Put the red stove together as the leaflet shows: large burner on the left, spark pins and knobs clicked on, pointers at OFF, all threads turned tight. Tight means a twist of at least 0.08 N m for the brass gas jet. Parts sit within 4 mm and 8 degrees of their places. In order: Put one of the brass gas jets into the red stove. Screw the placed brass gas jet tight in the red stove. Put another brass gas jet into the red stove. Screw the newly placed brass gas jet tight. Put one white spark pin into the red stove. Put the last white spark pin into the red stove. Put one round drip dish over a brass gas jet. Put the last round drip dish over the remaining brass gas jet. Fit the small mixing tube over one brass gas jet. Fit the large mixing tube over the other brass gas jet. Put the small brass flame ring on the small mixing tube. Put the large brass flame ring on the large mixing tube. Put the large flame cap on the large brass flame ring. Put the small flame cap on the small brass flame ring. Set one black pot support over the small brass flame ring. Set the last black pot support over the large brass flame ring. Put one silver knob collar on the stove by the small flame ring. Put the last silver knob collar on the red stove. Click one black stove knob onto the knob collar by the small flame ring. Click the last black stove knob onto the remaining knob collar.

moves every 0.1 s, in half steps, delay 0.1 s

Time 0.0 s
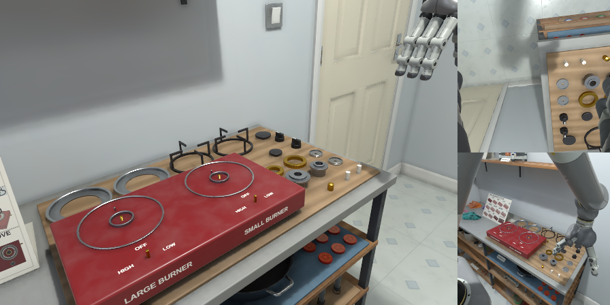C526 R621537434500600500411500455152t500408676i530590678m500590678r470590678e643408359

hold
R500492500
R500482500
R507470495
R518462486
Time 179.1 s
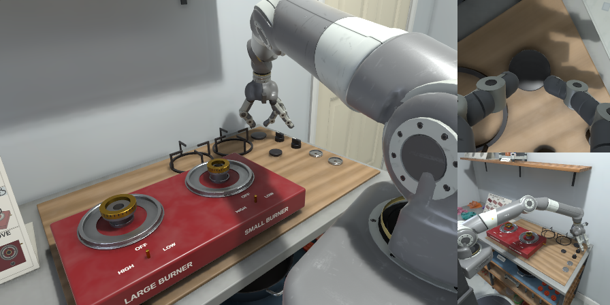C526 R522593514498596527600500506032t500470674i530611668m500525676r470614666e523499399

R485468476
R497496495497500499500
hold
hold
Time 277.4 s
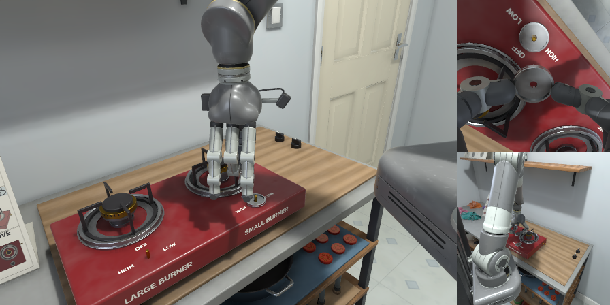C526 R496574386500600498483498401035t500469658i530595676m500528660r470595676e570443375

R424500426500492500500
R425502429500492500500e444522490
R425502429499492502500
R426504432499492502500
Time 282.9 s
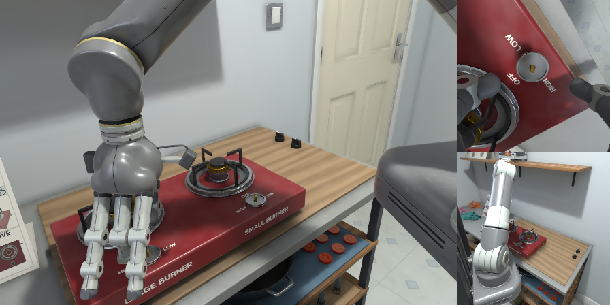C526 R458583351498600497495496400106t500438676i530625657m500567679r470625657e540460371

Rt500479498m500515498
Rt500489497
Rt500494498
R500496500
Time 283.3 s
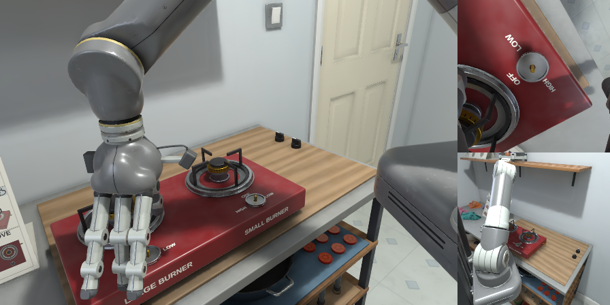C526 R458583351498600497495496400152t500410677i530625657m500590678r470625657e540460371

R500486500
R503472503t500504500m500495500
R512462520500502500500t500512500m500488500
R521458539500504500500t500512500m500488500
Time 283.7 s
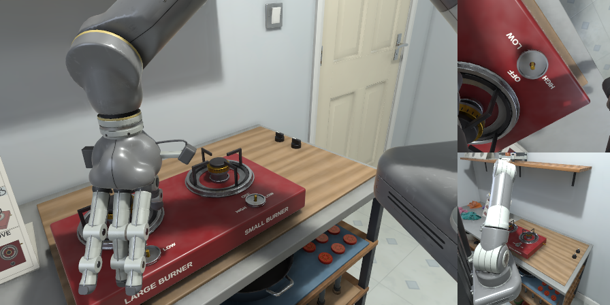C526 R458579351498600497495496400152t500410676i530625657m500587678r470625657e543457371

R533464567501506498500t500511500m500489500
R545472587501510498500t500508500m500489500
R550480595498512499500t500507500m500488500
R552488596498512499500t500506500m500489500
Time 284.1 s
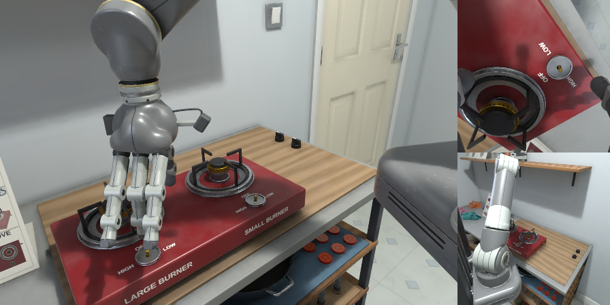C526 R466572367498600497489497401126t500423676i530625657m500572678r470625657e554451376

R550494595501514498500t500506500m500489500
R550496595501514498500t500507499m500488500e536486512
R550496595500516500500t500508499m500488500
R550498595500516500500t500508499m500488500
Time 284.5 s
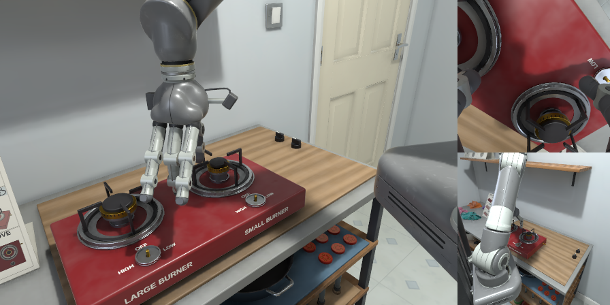C526 R478570389497600496478496402105t500430676i530625657m500558678r470625657e563448380

R549500597501518498500t500509500m500488500
R549500597501518498500t500509500m500488500
R550500595500518500500t500510500m500488500
R552500596500518500500t500510500m500488500
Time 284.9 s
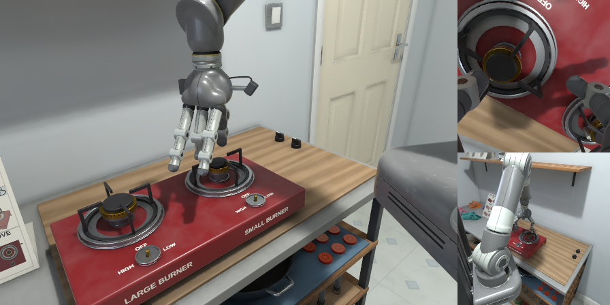C526 R489570410497600497465496406082t500440676i530625657m500544678r470625657e569447385

R549500597501518498500t500510500m500488500
R549500597501520498500t500510500m500488500
R550500595500520500500t500512500m500488500
R552500596500518500500t500512500m500495500
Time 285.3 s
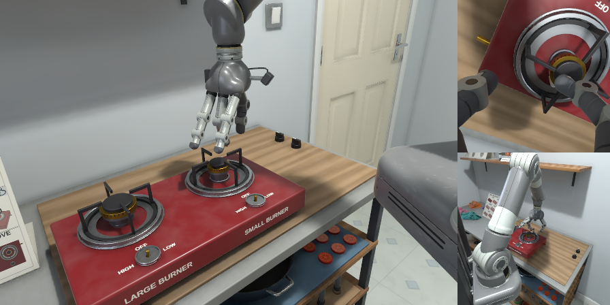C526 R500570432497600497452496412057t500450676i530625657m500531678r470625657e574449391

R550500595500518500500t500512500m500494500
R549500597500518500500t500512500
R549500597500518500500t500512500
R550500595500518500500t500512500
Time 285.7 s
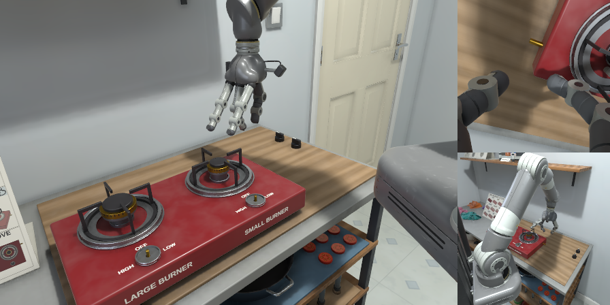C526 R511570454496600496440495420037t500463676i530625657m500524678r470625657e577452400

R550500595501518498500t500501499m500496499
R550502595501516498500t500503499i500496503m500492498r500498502
R550508595500516500500t500502500i500501500m500499500r500500499
R550512595502514501500t500505499i500499501m500497499r500499500
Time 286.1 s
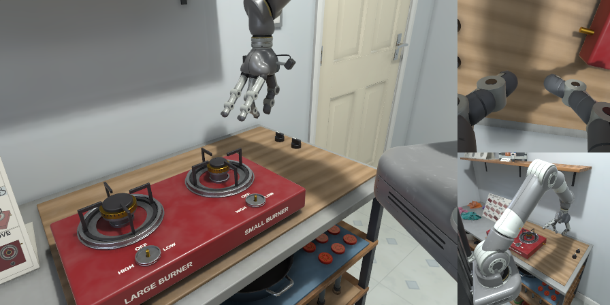C526 R522571475497600496430495429026t500470675i530623658m500519677r470624658e580459409

R550518595502514501500t500502501i500502498m500504501r500501499
R547526592500512500500t500499500m500502500
R545538587500510500500t500502500i500499501m500498499r500503497
R540548577502508501500t500503500i500501499m500502500r500504496
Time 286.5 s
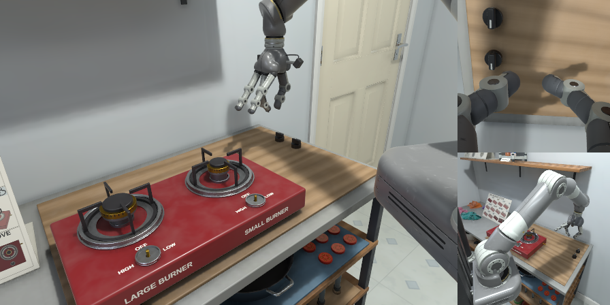C526 R533576496496600496423494436026t500472676i530624657m500521678r470622660e582471421

R531552558502506501500t500502500i500500501m500498500r500503497
R519554540503504499500t500504499i500495504m500495499r500501499
R510550523503504499500t500501500i500501500m500502501r500505496
R504542510
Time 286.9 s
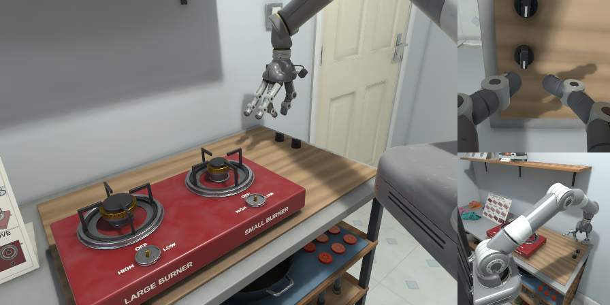C526 R539587508496600496420495440020t500475675i530622659m500518677r470620661e582482428

R503526503m500505501r500505496
R502514501r500504496
Rr500502498
R500502500
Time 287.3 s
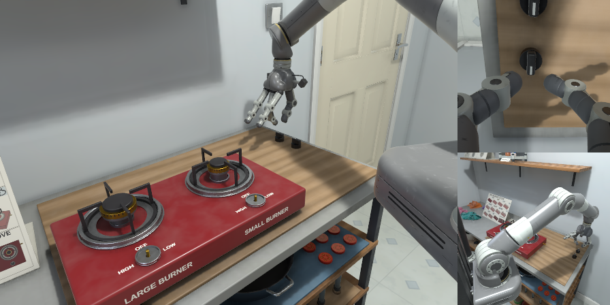C526 R540593509496600497420495440024t500475675i530624657m500522678r470624658e582484429

hold
hold
R501508498
R501520498
R500536500500498500500
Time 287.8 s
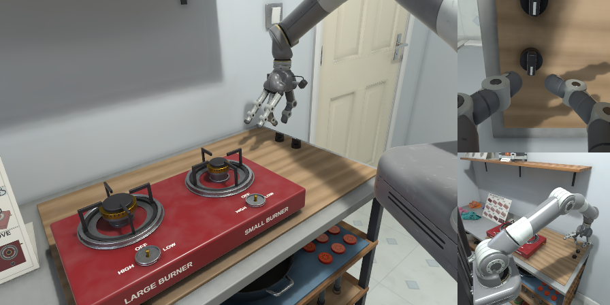C526 R540594509496600497420495440024t500475675i530624657m500522678r470625657e582485430

R500544500
R500540500
R500530500t500503500m500497500
R500518500t500504499i500498501m500492498r500498501
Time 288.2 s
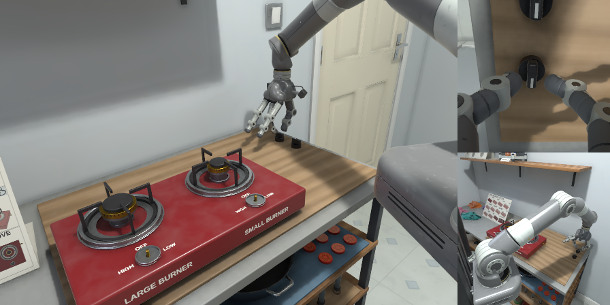C526 R540603509496600497421495439024t500475675i530624657m500522678r470625657e581489432

R500508500t500502500i500500499m500498500r500500499
Rt500506498i500499501m500491497r500498501
R501502498t500514495i500496504m500481492r500496503
Rt500501500i500501500m500498500r500501500
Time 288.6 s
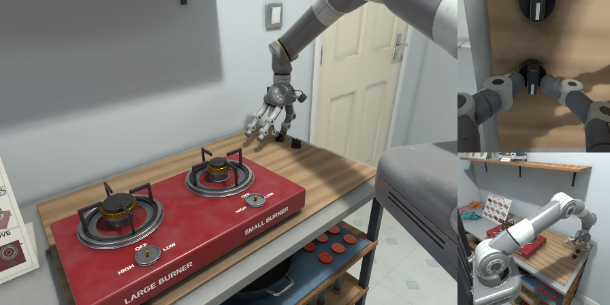C526 R540605509496600497421495439013t500479675i530624657m500515676r470623658e581489432

R500500500t500506498i500496503m500491497r500500501
Rt500514495i500495504m500480491r500496503
Rt500519492i500492506m500471485r500493506
Ri500492506m500473485r500492506
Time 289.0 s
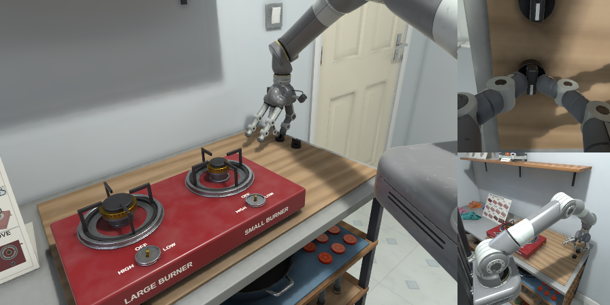C526 R540605509496600497421495439007t500482674i530619662m500512675r470620661e581489432

Rt500520491i500492506m500472485r500492506
Ri500492505r500492506
Ri500492505r500492505
Ri500492505r500492505
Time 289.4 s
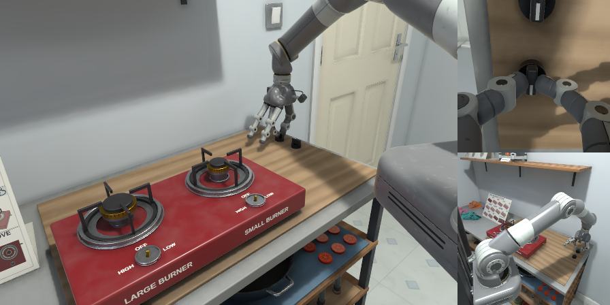C526 R540605509496600497421495439006t500482674i530609669m500511675r470611667e581489432

R500498500i500492505r500492505
R500492500i500492505r500492505
R500484500t500520491i500493503r500492505
R501466498
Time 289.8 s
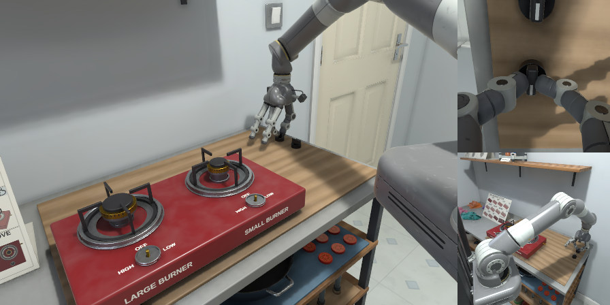C526 R540604509496600497421495439006t500482674i530600674m500511675r470602673e581489432

R500450496e498470484
R495432485i500497501r500499500e497456475
R491420473e503444467
R487420452e504432458
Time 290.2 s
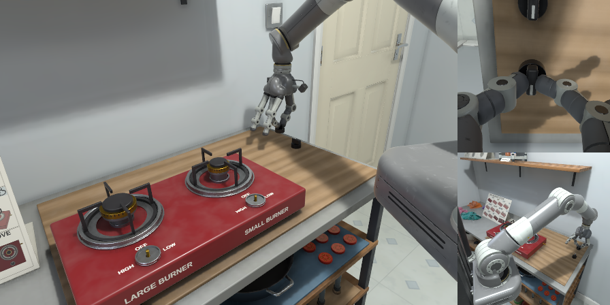C526 R539591506496600497421495439006t500482674i530596675m500511675r470597676e582479426

R483428435r500498500e503428449
R479442423
R477456413
R476468409
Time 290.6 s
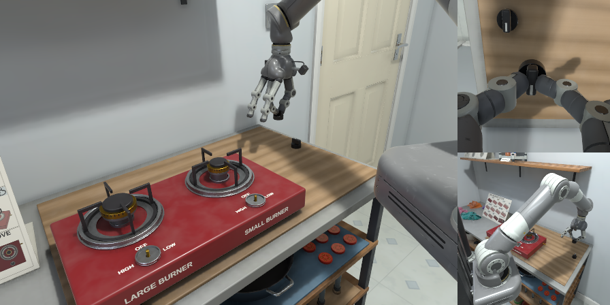C526 R535577491496600498421495439006t500482674i530595676m500511675r470595676e582463414

R476476404
R475484402
R475490402
R476494404
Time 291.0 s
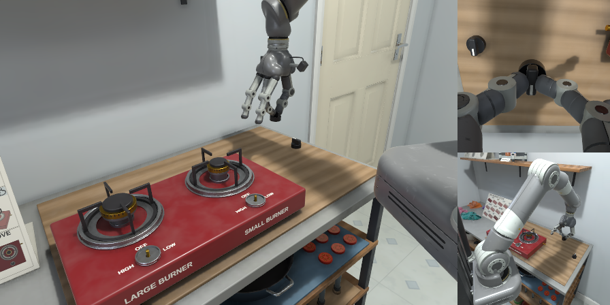C526 R530572470496600498421495439006t500482674i530594676m500511675r470595676e583452401

R474498403
R475500402
R475500402
R474498403
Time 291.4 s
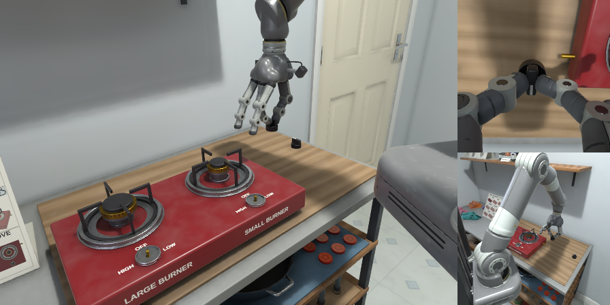C526 R524572448496600498421495439006t500482674i530594676m500511675r470595676e582445390

R475498402
R475500402
R475500402
R474500403498502499500
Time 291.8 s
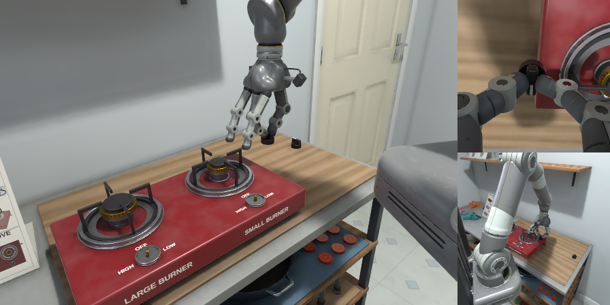C526 R518572426496600498421495439006t500482674i530594676m500511675r470595676e582440379

R474500403
R475500406
R477500411499500502500
R480502421
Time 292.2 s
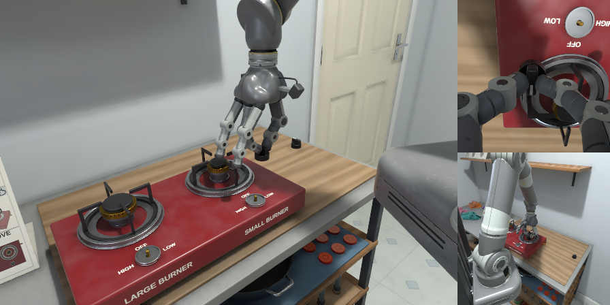C526 R513572405496600497420495440006t500482674i530594676m500511675r470595676e582438371

R484502433
R487502447
R490502461
R493502475
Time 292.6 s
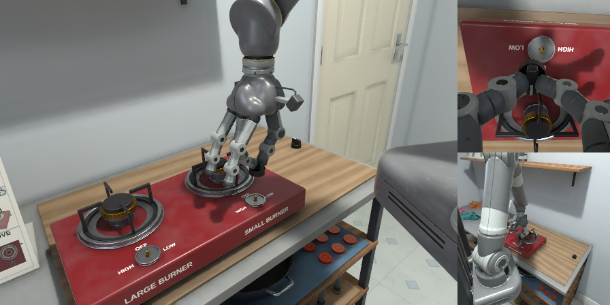C526 R509572391496600497420495440006t500482674i530594676m500511675r470595676e581437367

R496502488
hold
hold
hold
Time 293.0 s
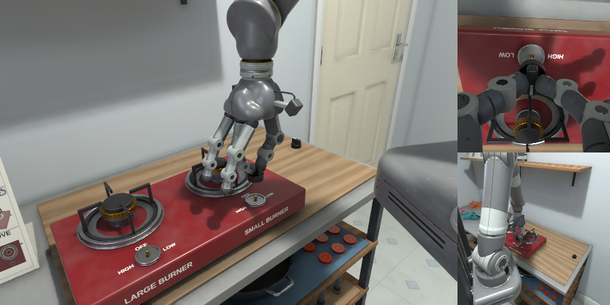C526 R508573388496600497420495440006t500482674i530594676m500511675r470595676e581437367

R500506500500498500500
R498514499
R499520497503498499500
R501524498504496500500
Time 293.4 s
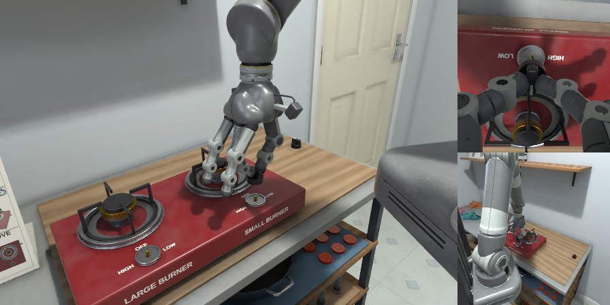C526 R508575388496600498421495439006t500482674i530594676m500511675r470595676e579438368

R500526500
R500526500502498501500
R500524500
R500522500
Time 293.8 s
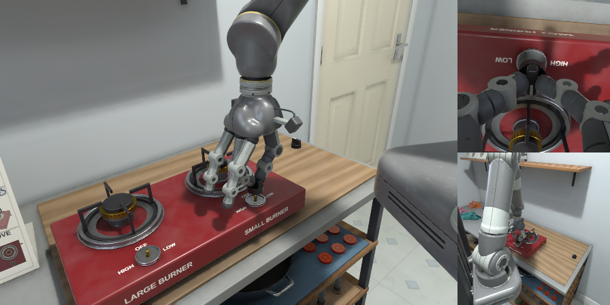C526 R508581388496600499422496438006t500482674i530594676m500511675r470595676e576440371

R502520501
R502516501
R500512500
R500508500
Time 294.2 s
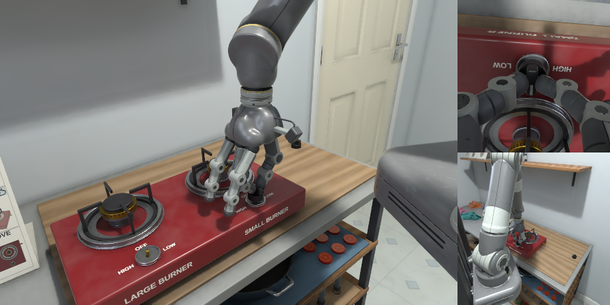C526 R508585388496600499422496438006t500482674i530594676m500511675r470595676e573441373

hold
hold
hold
R500504500t500522489m500470484r500499501
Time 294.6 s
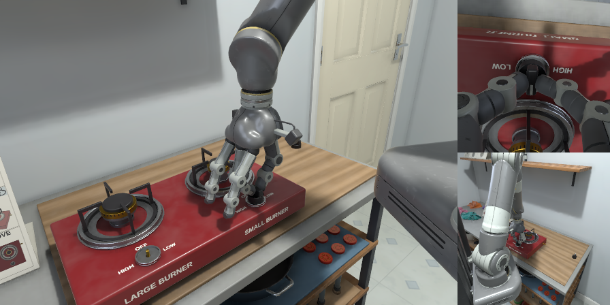C526 R508585388496600499422496438006t500482674i530594676m500511675r470595676e573441373

R500510500t500523489
R500514500m500469483
R500516500
R498520499
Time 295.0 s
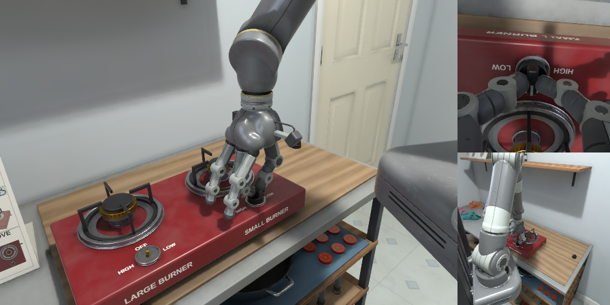C526 R508586388496600500422497438005t500483674i530594676m500511675r470595676e572441374

R498524499
hold
R498522499
R500514500
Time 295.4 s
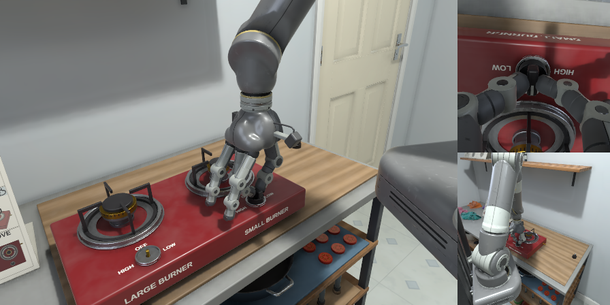C526 R508587388497600501422498438005t500483674i530594676m500512675r470594677e572442373

R500506500
R500500500
R500496500499500502500
R500494500
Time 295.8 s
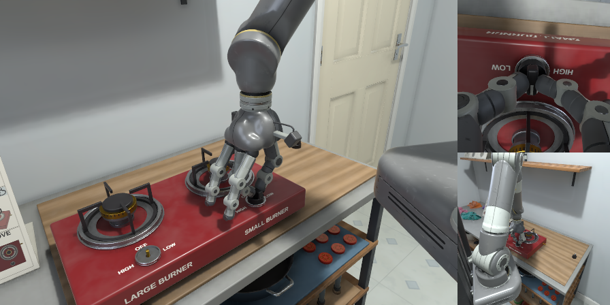C526 R508586388496600500422497437005t500483674i530594676m500511676r470594677e572441373

Rt500522490m500468482
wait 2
Rt500511495m500483492
R500494500t500500499m500499500
R500492500t500498500m500501500
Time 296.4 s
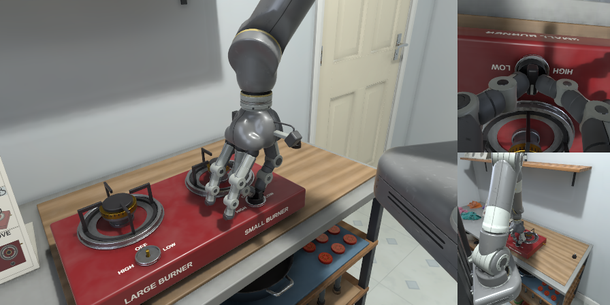C526 R508586388496600500422497438006t500482674i530594676m500512676r470594677e573441373

R502490501t500498500m500502500
R502482501t500497500m500503500
R503476503
R510470523t500498500i500509496m500505500r500509496
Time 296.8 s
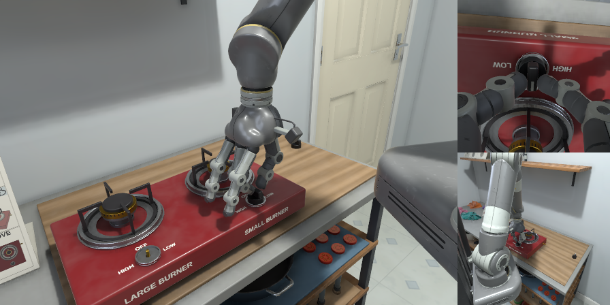C526 R508583388496600500422497437012t500480674i530594676m500515676r470594677e575440371

R521472545t500498501i500519490m500505501r500517491
R528478569t500498501i500520489m500505501r500517490
R537484586t500498501i500518488m500504501r500516489
R540490594498502499500t500498501i500513490r500514489
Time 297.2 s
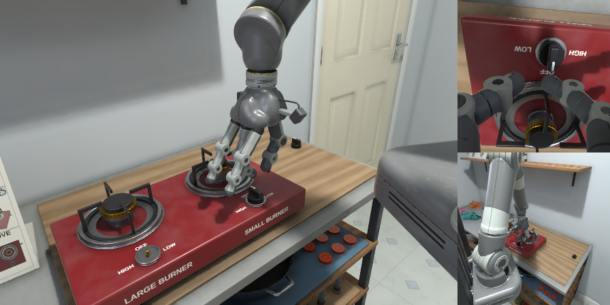C526 R513577400496600500422496437019t500477675i530612667m500520677r470610668e581439372

R540494594i500509492r500512491
R540496594i500506495r500508493e506508528
R539496595e503510529
R540498594500502500500r500502498
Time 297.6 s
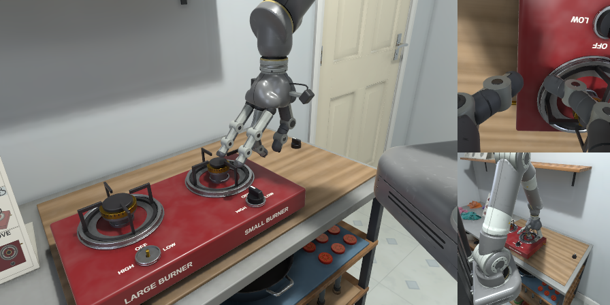C526 R522576421496600499422496438022t500476676i530624658m500522678r470623658e583440379

R540500594
R540500594500502500500
R538500593
R538502593
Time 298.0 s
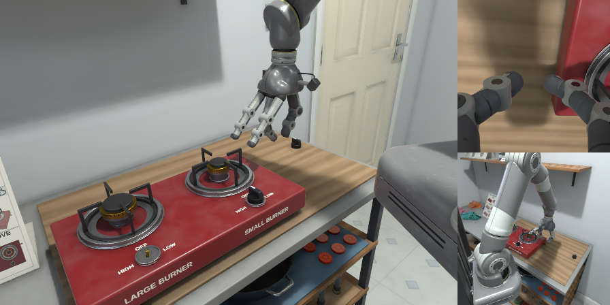C526 R531576442495600498421495439022t500476676i530624657m500522678r470625656e586444389

R540502594500502500500i500500499
R540504594
R540508594i500501499
R538512593501502498500
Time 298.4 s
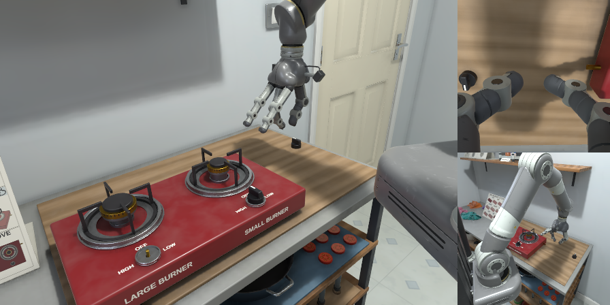C526 R540576463495600497420495440022t500476676i530624657m500522678r470625656e588450400

R536516592
R536524588
R535532581
R528540565500500500500
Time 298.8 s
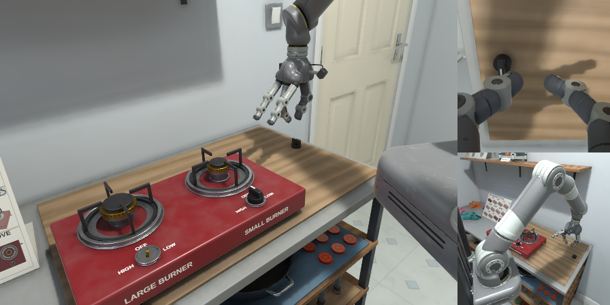C526 R548581483496600497420495440022t500476676i530625656m500522678r470625656e589460413

R520542547
R512540529
R506534513
R501524507
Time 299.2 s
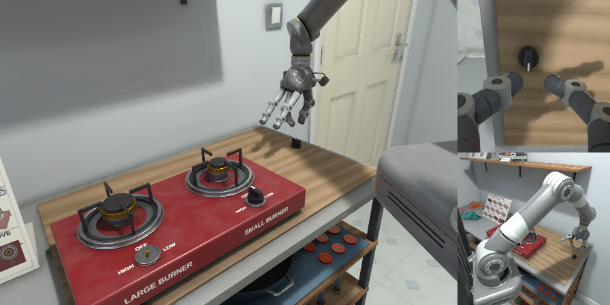C526 R552590493496600496420495440022t500476676i530625657m500522678r470625656e590468420

R501514503
hold
hold
R500500500
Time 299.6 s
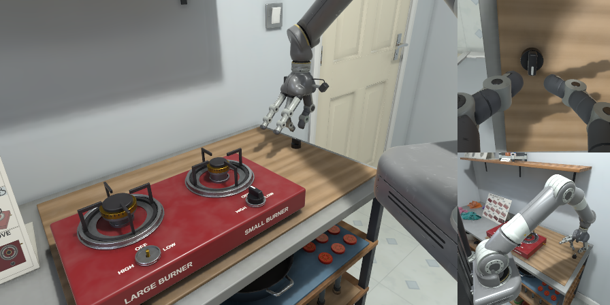C526 R552593493496600497420495440022t500476676i530625657m500522678r470625656e590469421

hold
R500502500
R498508499
R499520497
R499536497500498500500
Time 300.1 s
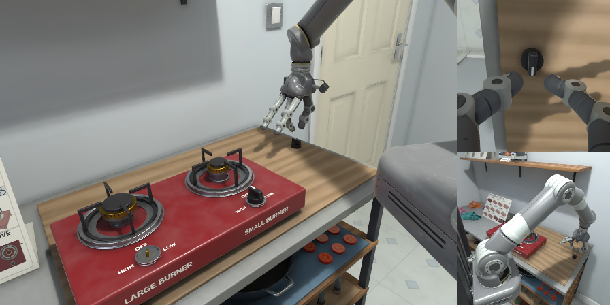C526 R552594493496600497420495440022t500476676i530625657m500522678r470625656e589469422

R499544497
R498540499500498500500
R500530500t500502500m500498501
R502518501t500506498i500498502m500492498r500498502
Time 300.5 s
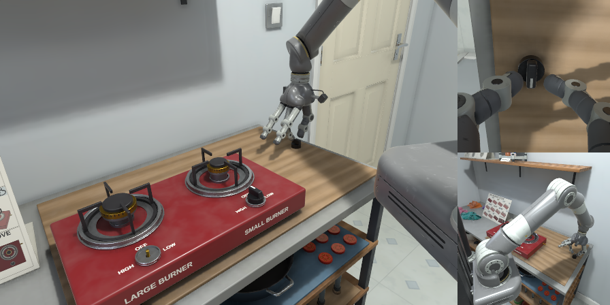C526 R552603493496600496421495439022t500476676i530625657m500522678r470625656e588474425

R501508498t500502500i500499500m500498500r500500501
R501504498t500508497i500497502m500490496r500497503
Rt500499501i500501499m500502501r500500499
Rm500503501
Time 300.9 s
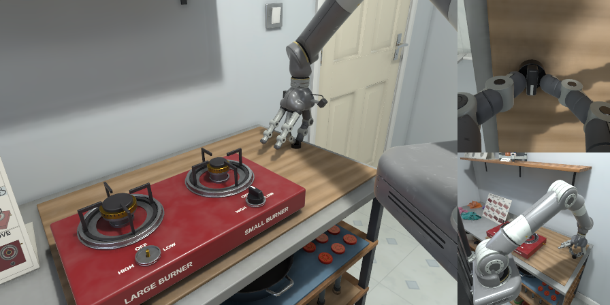C526 R552605493496600497421495439011t500481675i530623658m500515676r470623658e588474425

Rt500501500i500501499m500499500r500502498
Rt500511496i500495505m500483493r500501499
Rt500519492i500493506m500470486r500498502
Rt500499500i500501499m500502501r500505496
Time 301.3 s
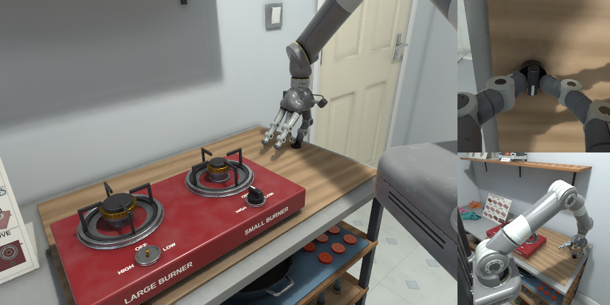C526 R552605493496600497421495439007t500482675i530623658m500513676r470619662e589474425

Rt500507498i500500499m500491497r500503497
Rt500516493i500500499m500479490r500500499
Rt500521490i500496503m500470484r500494505
Rt500520491i500495504r500493505
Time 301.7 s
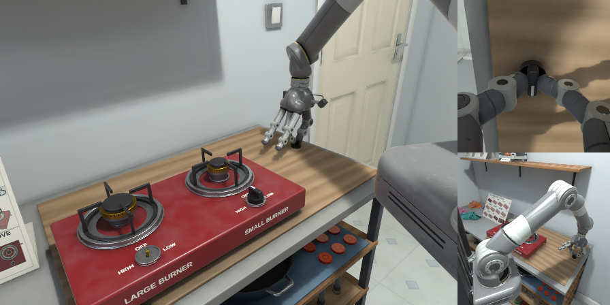C526 R552605493496600497421495439006t500483675i530616665m500513676r470617664e589474425

Rt500521491i500496503r500495504
Ri500497502r500496503
Rr500494504
R500498500i500498501r500497502
